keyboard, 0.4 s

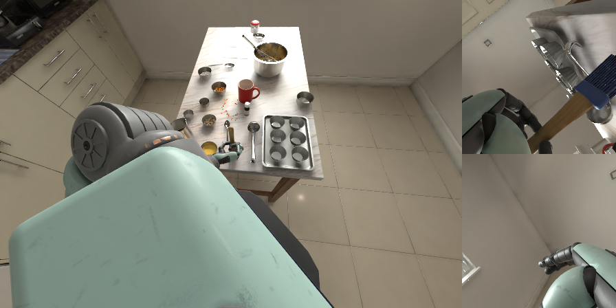R 337 21 269, -13 25 96, 99 8 11, 81, tips 13 -10 103, 18 89 104, 3 90 105. L -17 492 310, 15 18 97, -99 3 15, 5, tips 15 -26 91, 15 -51 92, 5 -37 54. Head 52 60. Camera 1417, -4 89 46, 100 5 0

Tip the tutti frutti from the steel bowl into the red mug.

L> a1 r14 w30 x5
